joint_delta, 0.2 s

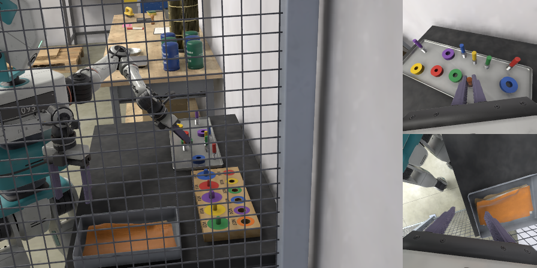R joints 100 18 -89 97 100 -93 -39, 420 -25 989, 0 0 -100, 88 47 0, 90. L joints 77 122 -100 140 40 -81 110, 203 598 903, 10 61 -79, 99 -15 0, 14. Torso joints 352. Base. Camera 1691 -635 1756, -69 61 -40, 68 73 -5

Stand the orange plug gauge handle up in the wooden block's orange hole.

R500500500501500500500500 L501504509503507497494486
